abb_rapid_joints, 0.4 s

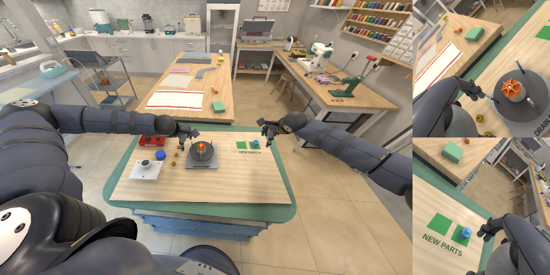R joints 80 25 -90 79 -124 57 -132, 666 -67 163, 0 0 -100, 97 26 0, 59, tips 14 9 124, 24 84 126, 6 83 125, -10 40 66, -21 39 59. L joints 94 68 -112 122 43 -61 77, 503 290 156, 0 2 -100, -99 -10 -1, 68, tips 15 -7 124, 24 -87 126, 6 -91 125, -10 -40 66, -21 -39 59. Torso joints 800. Base. Head 22 46. Camera 125 31 653, 65 26 -72, 38 -93 0
T_ROB_R: MoveAbsJ [80.4,25.3,-89.6,79.1,-124.4,57.3,-132.0], vmax, fine, tool0;
T_ROB_R: g_MoveTo 59.2;
T_ROB_R: Set_thumb [14.5,9.5,124.5];
T_ROB_R: Set_index [23.7,84.0,125.7];
T_ROB_R: Set_middle [6.3,83.3,125.4];
T_ROB_R: Set_ring [-9.8,40.4,65.9];
T_ROB_R: Set_little [-21.1,39.3,59.2];
T_ROB_L: MoveAbsJ [93.9,67.7,-112.3,122.2,42.7,-60.5,76.5], vmax, fine, tool0;
T_ROB_L: g_MoveTo 67.7;
T_ROB_L: Set_thumb [15.0,-6.6,124.1];
T_ROB_L: Set_index [23.5,-87.2,125.5];
T_ROB_L: Set_middle [6.0,-91.4,125.2];
T_ROB_L: Set_ring [-9.7,-40.3,65.8];
T_ROB_L: Set_little [-21.0,-38.8,59.4];
Set_torso [799.7];
Set_base [0.0,0.0,0.0];
Set_head [22.1,45.8];

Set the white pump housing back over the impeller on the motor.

T_ROB_R: MoveAbsJ [80.8,25.4,-89.4,79.4,-124.1,57.8,-132.0], vmax, fine, tool0;
T_ROB_R: g_MoveTo 58.9;
T_ROB_R: Set_thumb [14.5,9.4,124.5];
T_ROB_R: Set_index [23.7,84.2,125.7];
T_ROB_R: Set_middle [6.3,83.9,125.5];
T_ROB_R: Set_ring [-9.8,40.4,66.0];
T_ROB_R: Set_little [-20.8,39.4,59.3];
T_ROB_L: MoveAbsJ [91.3,86.1,-113.1,130.1,38.1,-58.9,74.3], vmax, fine, tool0;
T_ROB_L: g_MoveTo 53.3;
T_ROB_L: Set_thumb [15.6,-19.4,123.6];
T_ROB_L: Set_index [23.5,-81.6,125.5];
T_ROB_L: Set_middle [6.0,-83.1,124.7];
T_ROB_L: Set_ring [-9.7,-40.4,64.9];
T_ROB_L: Set_little [-20.8,-39.3,58.4];
Set_torso [795.4];
